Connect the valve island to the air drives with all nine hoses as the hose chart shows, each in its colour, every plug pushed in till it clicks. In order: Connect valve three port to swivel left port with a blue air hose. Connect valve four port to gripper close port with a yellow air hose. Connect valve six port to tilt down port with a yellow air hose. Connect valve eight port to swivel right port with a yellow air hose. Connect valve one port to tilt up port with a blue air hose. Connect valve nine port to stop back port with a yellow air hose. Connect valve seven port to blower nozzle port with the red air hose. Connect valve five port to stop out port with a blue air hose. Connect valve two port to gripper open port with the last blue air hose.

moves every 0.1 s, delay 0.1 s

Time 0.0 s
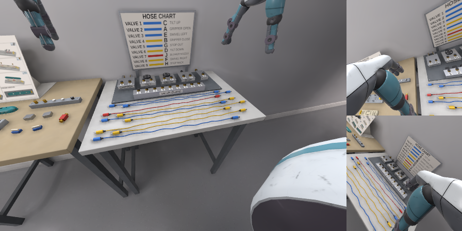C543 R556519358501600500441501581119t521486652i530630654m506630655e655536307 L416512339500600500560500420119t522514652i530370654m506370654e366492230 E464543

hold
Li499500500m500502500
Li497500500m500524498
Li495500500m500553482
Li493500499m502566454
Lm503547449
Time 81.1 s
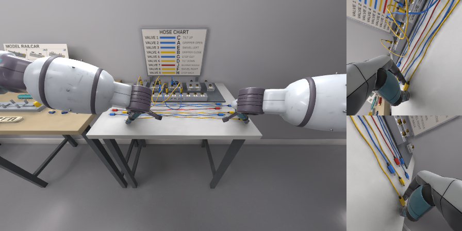C540 R593599364557582504501494600008t520539653i523579655m509554593e652521273 L440597364442582501506505400008t521462653i524421655m509446593e373509301 E500540

Rt502501501i501496500 Lt501498500i500504500
Rt502503501i501494500 Lt500496500i500505500
Rt501504501 Li501506500
Rt501505500i500494500 Lt501496501i500499500
Rt501506500i500494500 Lt501497500
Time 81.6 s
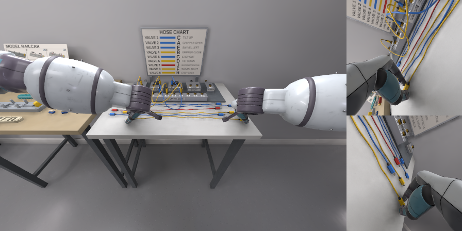C540 R593599364557582504501494600003t520541654i524574655m509554593e652521273 L439597365442582501507505400003t521459653i524425655m509446593e373509301 E500540

Rt502507500i501493500 Lt501496500
Rt502503499i501496499 Lt501495500
Rt502507498i501493497m500500497 Lt501495500
Rm500499496 Lt501495500
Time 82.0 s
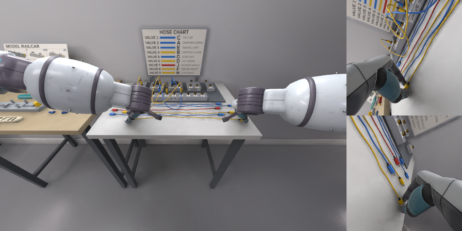C540 R593599364557582504501494600000t520543654i524572656m509554593e652521273 L439598364442582501507505400001t520456653i524424655m509446593e373509301 E500540

Rt502509497i502490497m500500496 Lt501499500i500501500
Rt502509498m500500496 Lt502496499i501505499m500500499
Lt502495498i501507498m500501496
Rm500500496
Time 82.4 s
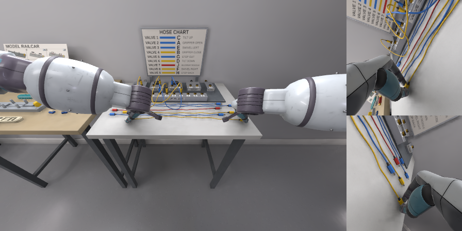C540 R593599364557582504501494600000t520544653i524571656m509554588e652521273 L439598364442582501506505400000t520454654i524424655m509446593e373509301 E500540

Lt501494498i501507498m500500496
Lm500500496
Rm500501498 Li501506499m500500496
hold
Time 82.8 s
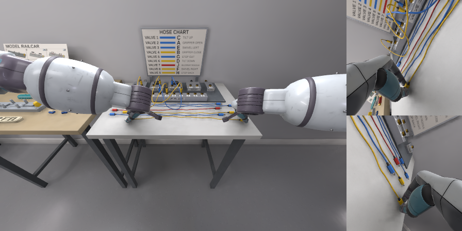C540 R593599364557582504501494600000t520544654i524571656m509554584e652521273 L439598364442582501507506400000t520453653i524425655m509446587e373509301 E500540

R499504497 L499502497m500499497
R497504491 L497502491
R492504482 L492502483
R485504473 L485502474499501500500e481501484
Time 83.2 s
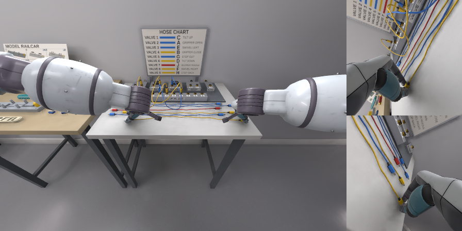C540 R592599361557582505501493600000t520545654i524572656m509555582e653521272 L439597362442582501506506400000t520452653i524425655m509445583e370510299 E500540

R479504468 L478502469499503500500e475498476
R474504467 L475501468499504500500
R474504469498499499500e492496512 L475501471499503500500
R478504474 L479502475499502500500
